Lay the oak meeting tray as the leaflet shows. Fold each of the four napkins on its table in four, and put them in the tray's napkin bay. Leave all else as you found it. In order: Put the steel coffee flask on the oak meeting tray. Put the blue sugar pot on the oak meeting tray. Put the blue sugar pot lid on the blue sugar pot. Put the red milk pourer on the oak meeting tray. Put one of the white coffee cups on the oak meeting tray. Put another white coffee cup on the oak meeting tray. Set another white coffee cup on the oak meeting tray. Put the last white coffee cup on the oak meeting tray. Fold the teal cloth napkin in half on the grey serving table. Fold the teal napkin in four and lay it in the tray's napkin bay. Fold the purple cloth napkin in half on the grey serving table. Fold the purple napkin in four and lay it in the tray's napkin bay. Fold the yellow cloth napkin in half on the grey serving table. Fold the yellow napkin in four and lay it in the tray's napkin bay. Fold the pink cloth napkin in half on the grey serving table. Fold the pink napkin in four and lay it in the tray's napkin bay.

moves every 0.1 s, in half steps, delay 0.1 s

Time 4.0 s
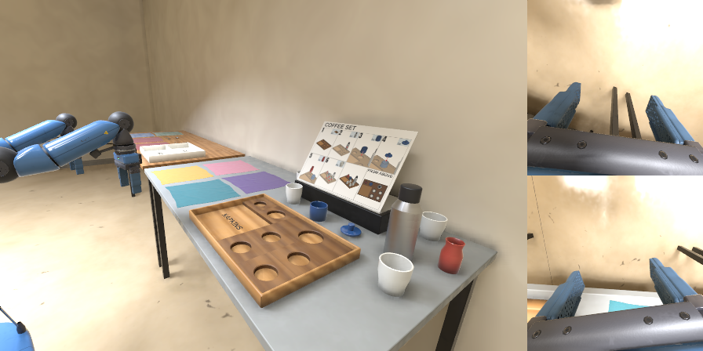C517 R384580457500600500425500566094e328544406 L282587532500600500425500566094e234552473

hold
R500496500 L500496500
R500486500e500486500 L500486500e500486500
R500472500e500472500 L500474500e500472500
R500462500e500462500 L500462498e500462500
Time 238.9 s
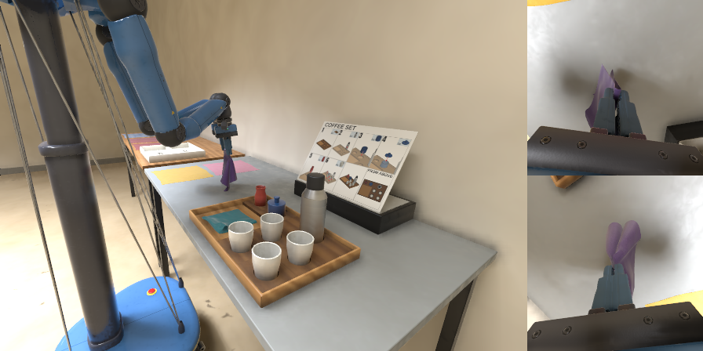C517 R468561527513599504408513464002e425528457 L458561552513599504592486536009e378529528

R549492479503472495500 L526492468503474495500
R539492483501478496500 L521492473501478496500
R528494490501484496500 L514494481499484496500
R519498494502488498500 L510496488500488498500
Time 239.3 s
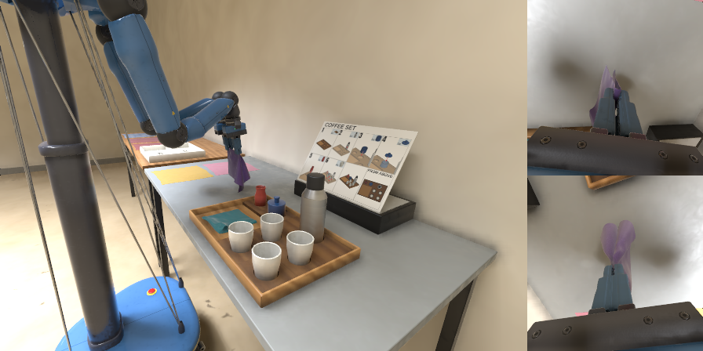C517 R477559523514599509416517449002e427528455 L463559546515598508585483551009e380529527

R509500496500494498500 L505498495
hold
hold
L500500500
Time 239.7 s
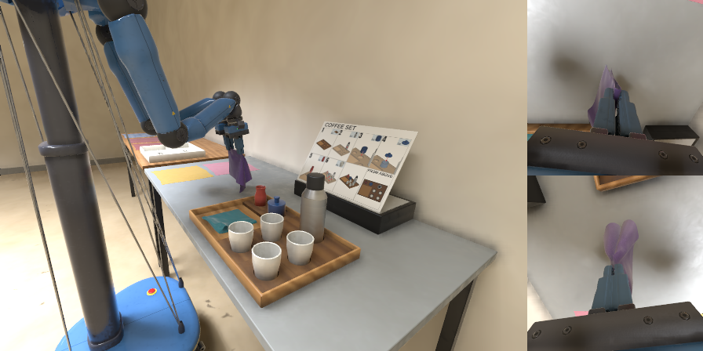C517 R478559523515598509417517446002e427528455 L463559545515598509583483553009e380529527

hold
hold
hold
hold
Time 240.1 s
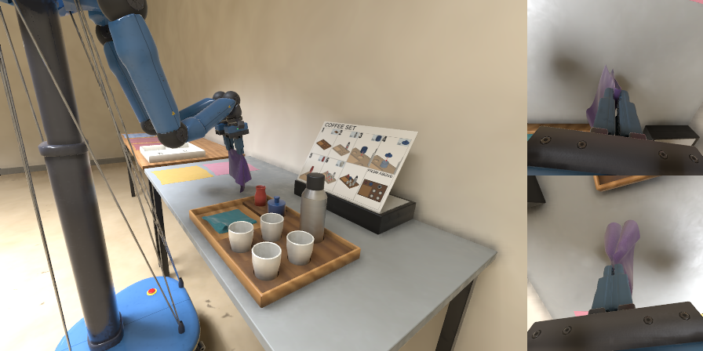C517 R478559523515598509417517447002e427528455 L463559545515598509583483553009e380529527

hold
hold
hold
hold
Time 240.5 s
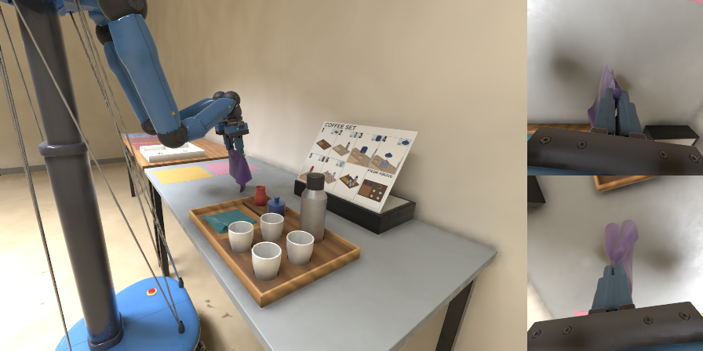C517 R478559523515598509417517447002e427528455 L463559545515598509583483553009e381529527

hold
hold
hold
R500498500500500500538
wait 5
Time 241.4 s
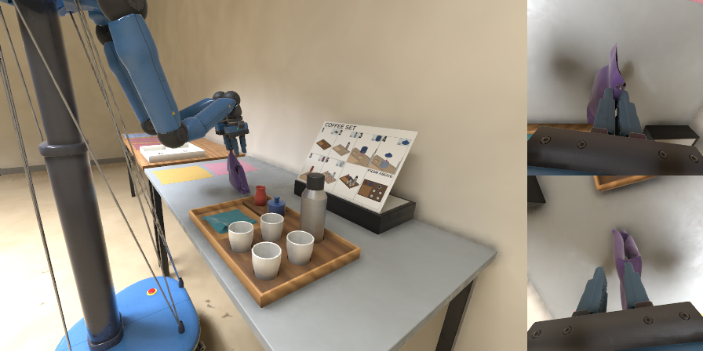C517 R478559523515598509417517447040e427528455 L463559545515598509583483553009e380529527

hold
hold
hold
hold
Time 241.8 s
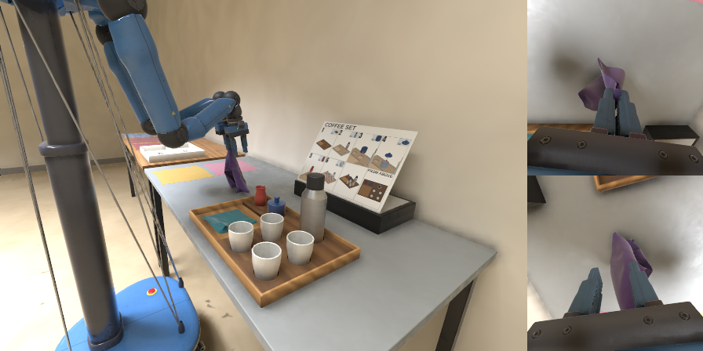C517 R478559523515598509417517447040e427528455 L463559545515598509583483553009e380529527

hold
hold
R502500498 L499490504
R501498496 L498478509
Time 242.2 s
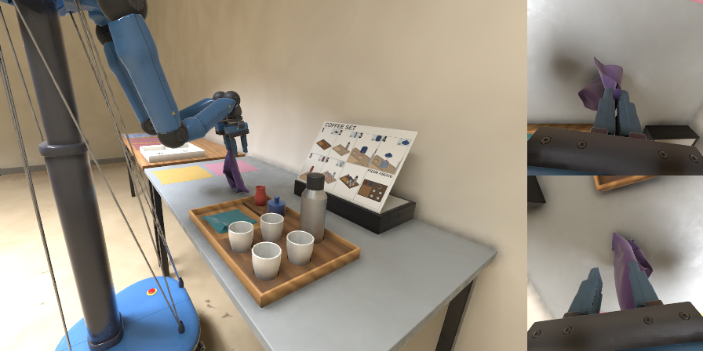C517 R478559523515598509417517447040e427528455 L463559545515598509583483553009e380529527

R503496495 L497464515
R503494495 L498454521500498500500
R505494493 L500450520500492498500
R504494491 L502454518497486497500
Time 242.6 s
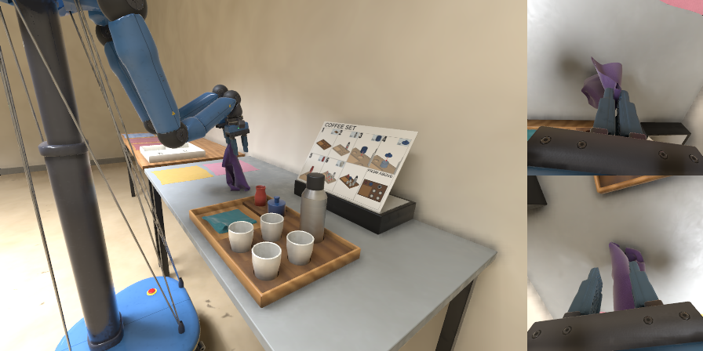C517 R479558522515598509417517447040e428528455 L463551549516598509582482554009e383528528

R506492491 L505464513496478493500
R508490488 L508476507494472491500
R507490486 L509480504494470489500
R507490486 L509482502494468489500
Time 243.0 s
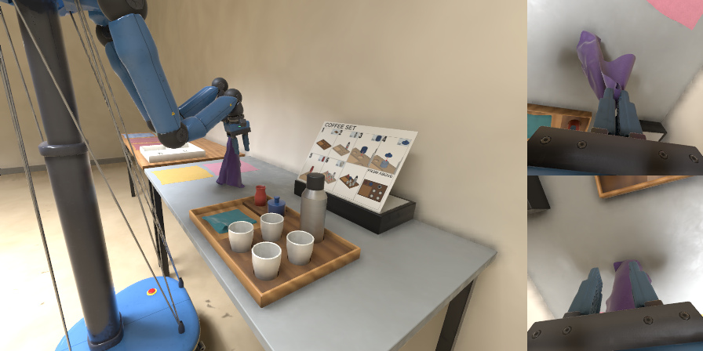C517 R480557519515598509417517447040e428529454 L465543551521598508568480570008e386527530

R509488486 L509482502494468489500
R511490483500500502500 L509482504494470489500
R513492483 L507484505494470489500
R513494483501500504500 L507484505494470489500
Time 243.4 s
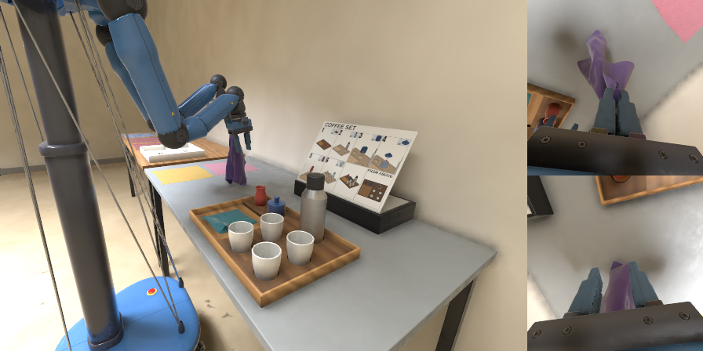C517 R482555516514599509417517447040e429529453 L466540552526596509550479584008e386527530

R514498481501500506500 L509484502494468489500
R516504480502500508500 L509482502494468489500
R518508480502500510500 L507482505494470489500
R518510480502498510500 L507484505494470489500
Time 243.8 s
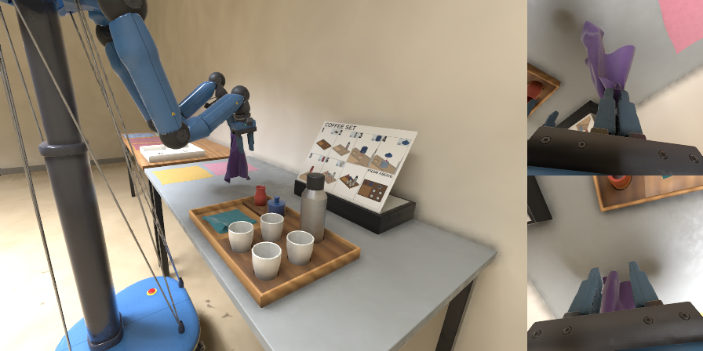C517 R486555511508599510416513447040e431529452 L468536553532594511523480595008e386526530

R516510480502498510500 L507484505494470489500
R512510481502500510500 L507484505494470489500
R513508483502500508500 L507482505494468489500
R513508485502500508500 L507482505494468489500
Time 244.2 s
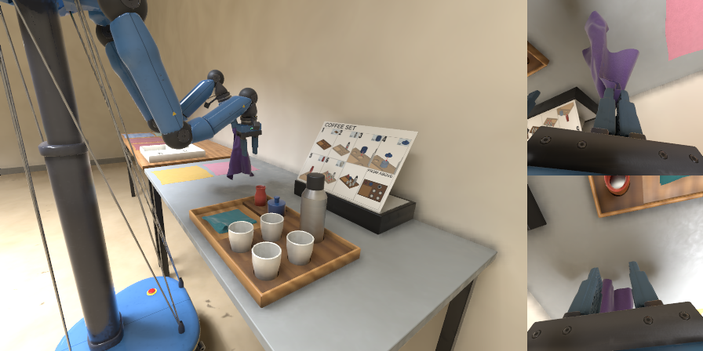C517 R490557507501599512416507446040e433528450 L470532554537592515498485599008e387526530

R511508485502500508500 L507482505494470489500
R512506487501500506500 L507484505494470489500
R510506490501500506500 L509484504494470489500
R508506490501500506500 L507482505494470489500
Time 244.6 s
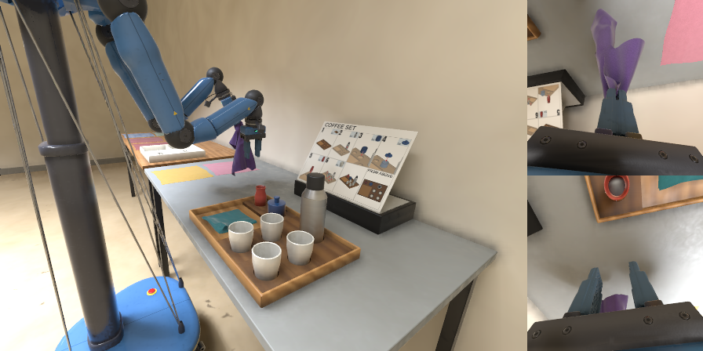C517 R492559504495599513416503446040e436528450 L472528555540589519474491596002e387526530

R508504490501500504500 L507480505494470489500
R506504491501500504500 L507482505496470489500
R505504493501500504500 L505484505496474491500
R505502495 L503488503496480493500
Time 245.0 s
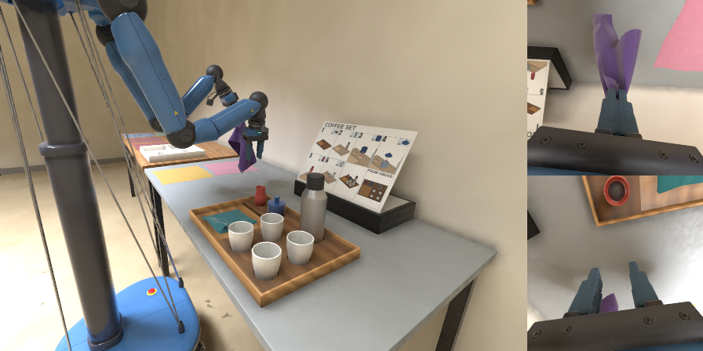C517 R494560502492599514416501446040e437528449 L473525556542587525455497589002e389526529

R505500495500498502500 L502492502497486495500
L502494502497492497500
R500502498
L500498500500498500500
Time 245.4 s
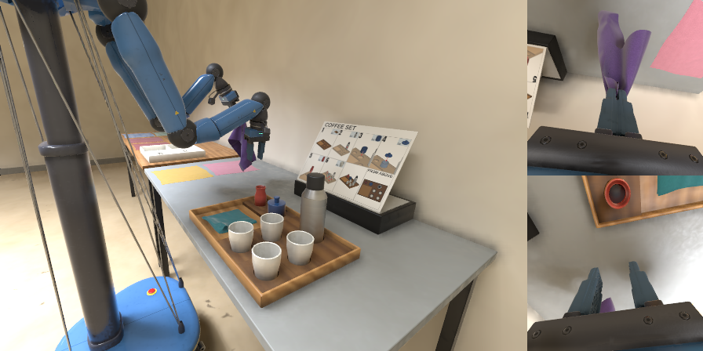C517 R494560501491599514416500445040e438527449 L474523557543586526447501585002e390525529

R500500500
hold
hold
hold
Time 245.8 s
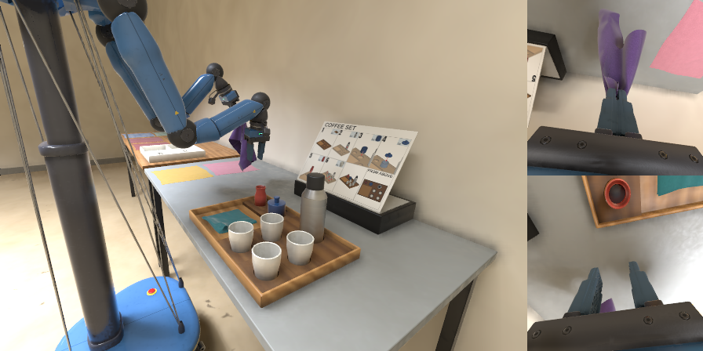C517 R494561501491599514416500445040e438527449 L474523557543586527446500584002e390525529

hold
hold
hold
hold
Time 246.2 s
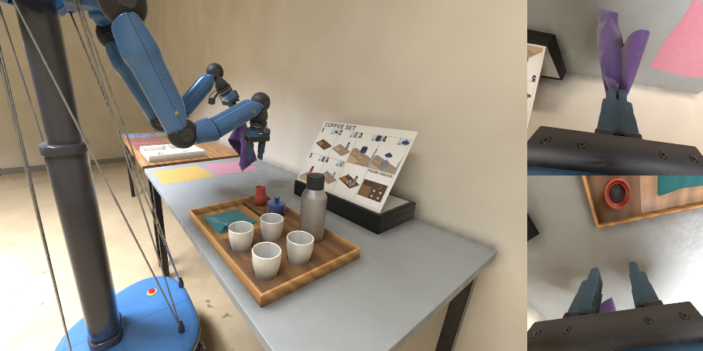C517 R494561501491599514416500445040e438527449 L474523557543586527446500584002e390525529

hold
hold
hold
hold
hold
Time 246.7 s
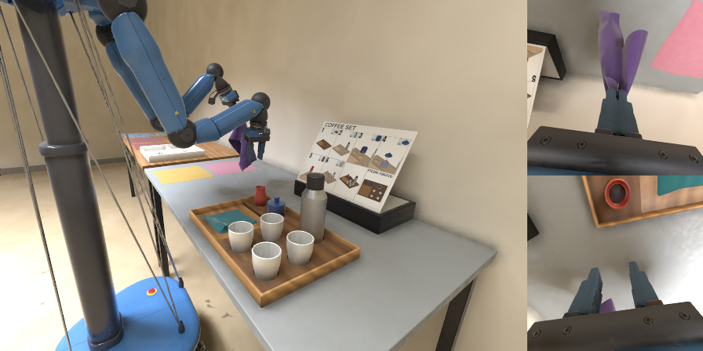C517 R494561501491599514416500445040e438527449 L474523557543586527446500584002e390525529

hold
hold
hold
hold
L500510500
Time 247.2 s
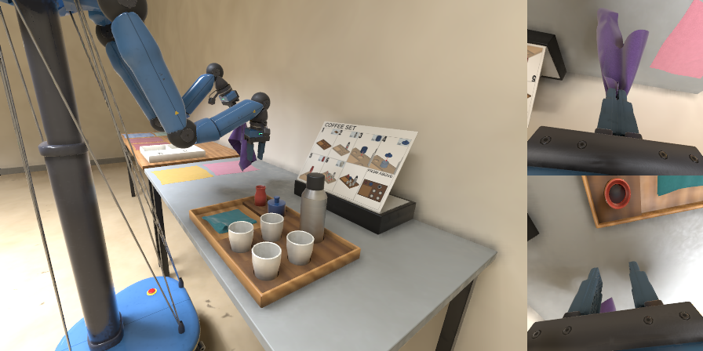C517 R494561501491599514416500445040e438527449 L474523557543586527446500584002e390525529

L502524502
L500538502
L496546499
L483546487
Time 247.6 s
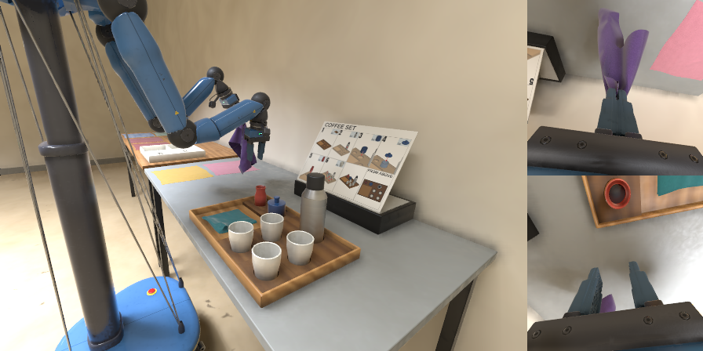C517 R494561501491599514416500445040e438527449 L474530557543586527446500584002e385527528

L469542478
L460540474
L455540473
L455540473
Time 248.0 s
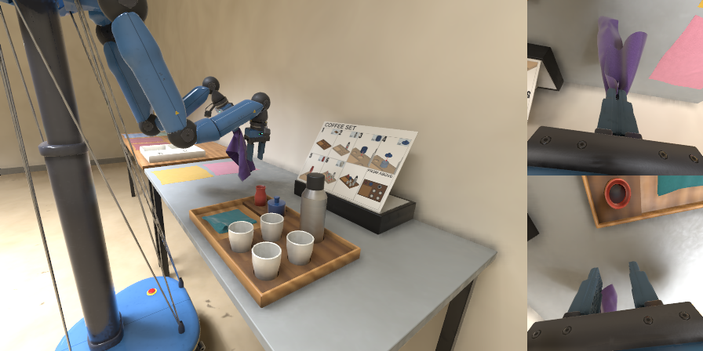C517 R495561502491599514416500445040e438527449 L468538553543586527446500584002e376530526

L457542472
L460544474498500502500
L462546475
L462546475498500502500
